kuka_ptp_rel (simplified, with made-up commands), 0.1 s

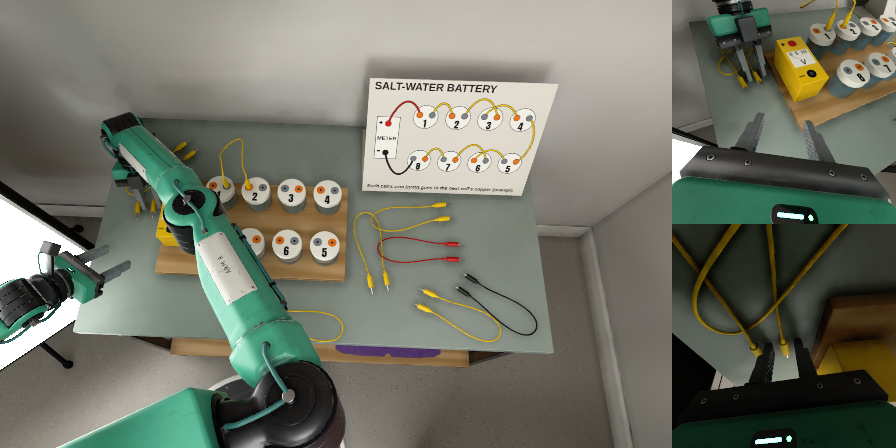R joints 71 -5 -88 14 -82 94 37, 700 -67 15, -43 15 -89, -33 -94 0, 28. L joints 56 42 -80 116 -135 41 21, 546 26 109, 40 -64 -66, -85 -53 0, 55. Torso joints 641. Base. Camera 66 -291 1062, 34 -16 -93, -42 -91 1

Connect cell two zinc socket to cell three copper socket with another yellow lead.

R: PTP_REL {A1 -0.01, A2 -0.47, A3 -0.01, A4 -0.95, A5 0.00, A6 0.12, A7 -0.51}
R: GRIP(20.4)
